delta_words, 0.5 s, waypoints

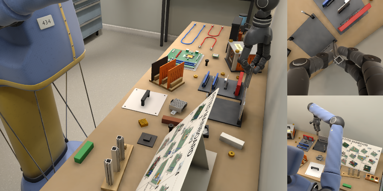R 430 470 868, 6 100 2, 92 -6 39, 4, tips 0 -13 176, 15 14 177, -15 13 177. Base. Camera 662, 0 57 82, 100 -1 0

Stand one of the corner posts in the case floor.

R left 1 down 30 near 1 close 4t500509495i500493497m500492497 B500500500
